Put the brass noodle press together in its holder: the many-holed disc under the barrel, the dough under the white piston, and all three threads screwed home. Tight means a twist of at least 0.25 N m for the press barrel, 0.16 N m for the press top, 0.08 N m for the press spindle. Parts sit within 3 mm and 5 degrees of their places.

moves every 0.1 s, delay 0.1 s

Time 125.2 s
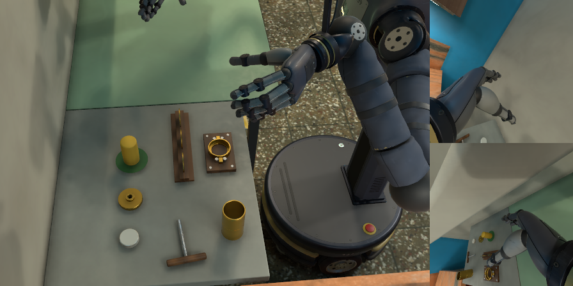C552 R468702521504529404408538507096t515488623i521606624m504606625r487607622l472604602e536728610 L512644398402520494499524597096t515512623i521394624m504394625r487393622l472396602e598696380

hold
L500499500
R500501500e502498501 L500496500e500496500
Re504496501 L500492500e500491500
Re506494501 L500488501e501488500
Re507493501 L501485501e500485500
Re508491502 L501483500e501483500
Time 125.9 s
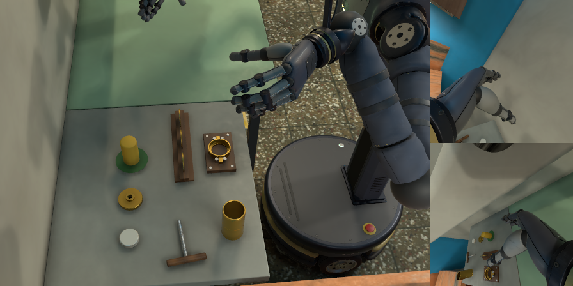C552 R468702521504529404408538507096t515488623i521606624m504606625r487607622l472604602e539726610 L512640398402520494499524597096t515512623i521394624m504394625r487393622l472396602e598691380

Re509490502 L500482500e501481500
Re509489501 L500481500e500481500
Re508489501 L500481500e500481500
Re507490501 L500483501e500482500
Re506491501 L500485500e500485500
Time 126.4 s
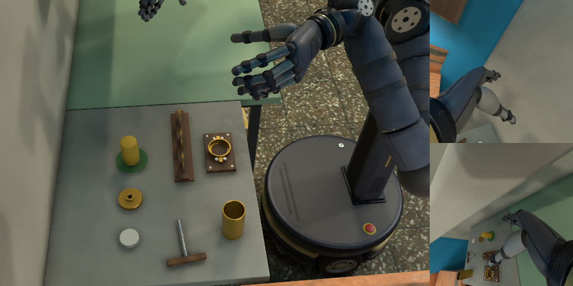C552 R468702521504529404408538507096t515488623i521606624m504606625r487607622l472604602e542721611 L512631398402520494499524597096t515512623i521394624m504394625r487393622l472396602e598682380

R500500500e505492500 L500488500e500488500
R500499500e504494500 L500491500e500491500
L500494500e499495500
L500498500
hold
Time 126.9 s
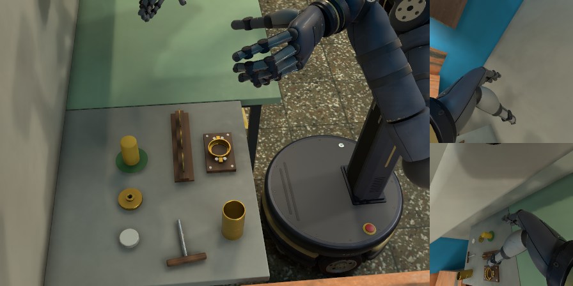C552 R468702521504529404408538507096t515488623i521606624m504606625r487607622l472604602e545717611 L512625398402520494499524597096t515512623i521394624m504394625r487393622l472396602e598676380

hold
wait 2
Li501500500r500507501l500501500
Li502500500m501500500r500533498l502518507
Lm502500500r502561474l505549500
Lr502554453l507562474
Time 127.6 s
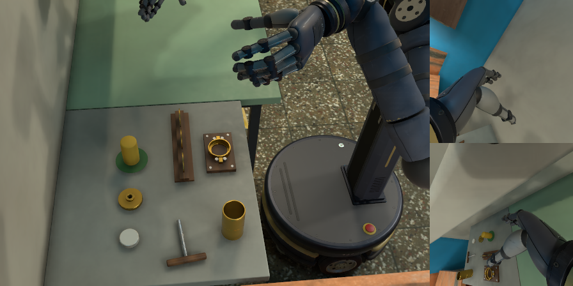C552 R468702521504529404408538507096t515488623i521606624m504606625r487607622l472604602e545717611 L512625398402520494499524597096t515512623i522395624m504394625r487405623l472400604e598676380

Li501500500r504530452l505543455
Lr502507473l503515462
Lr500501492l501500480
Lr500500495
L499502501499500499500t500493501i500510501m500507500l501500496
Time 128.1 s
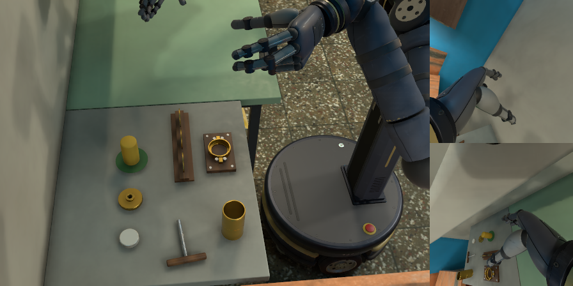C552 R468702521504529404408538507096t515488623i521606624m504606625r487607622l472604602e545717611 L512625398402520494499524597096t515512623i524395624m506394625r490460570l479461562e598676380

L495508504498501497500t500488501i500515501m500512500
L490518507496503494500t500488501i500513500m500512500l500500499
L483530511493504489500t500487500i500511500m500512500r500500499
L478539514491506486500t500488500i500512500m500512500
L475543517490508485500t500487500i500513500m500512500e497507502
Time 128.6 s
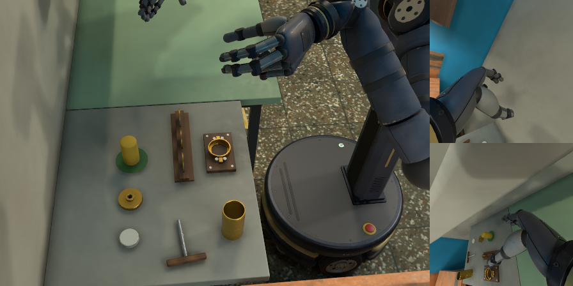C552 R468702521504529404408538507096t515488623i521606624m504606625r487607622l472604602e545717611 L508633401404529496505530595074t515498624i524411625m506408625r490460567l479461559e598678380

L474547519489509484500t500488500i500512500m500512500e494508503
L475548520490510483500t500489500i500512500m500512500e490510504
L477548520491511483500t500490500i500512500m500512500e490511504
L478548520491512484500t500491500i500505500m501512500e491512505
L479549521491513485500t500491500i500505500m501505500e490511506
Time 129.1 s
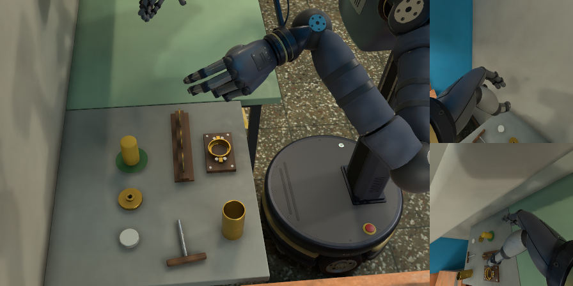C552 R468702521504529404408538507096t515488623i521606624m504606625r487607622l472604602e545717611 L494660412418557504533541585036t515480624i524431626m506427625r490460566l479461559e594683382

L481550523493513485500t500497500m500505500
L484550524494514485500t500496500i500502500
L485549524494515485500t500497499i500502499m500503499
L487550525495516485500t500498500i500500499m500501500
L490550526496517486500t500499500i500499500
